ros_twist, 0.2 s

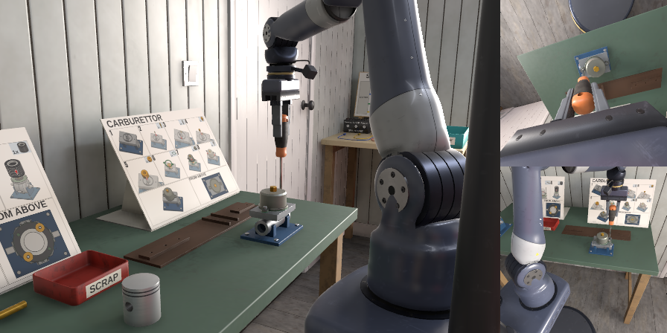R 466 -198 243, -2 0 -100, -19 98 0, 31. Base. Camera -160 664 382, 63 -75 -21, -77 -64 0

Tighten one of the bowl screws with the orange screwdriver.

twist: {linear: {x: -0.002, y: 0.003, z: 0.003}, angular: {x: -0.03, y: -0.02, z: 1.65}}
gripper: {position: 0.022}
cmd_vel: {linear: {x: 0.000, y: 0.000}, angular: {z: 0.00}}
